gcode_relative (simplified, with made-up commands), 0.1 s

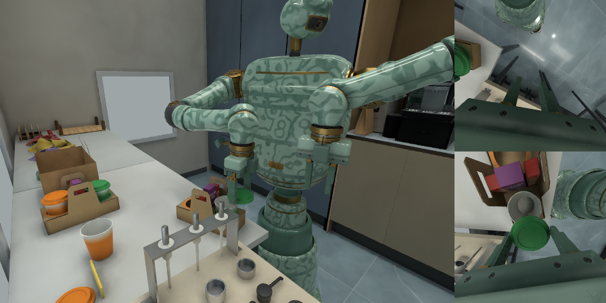R 398 1 132, -1 -1 -100, -100 -8 1, 78. L 357 199 197, 0 0 -100, -10 99 0, 35. Base. Camera 904 313 456, -77 -55 -32, -58 81 1

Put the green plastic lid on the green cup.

T1 G91 G1 X0.3 Y0.9 Z-0.5 A0.0 B0.0 C0.0 S76.9
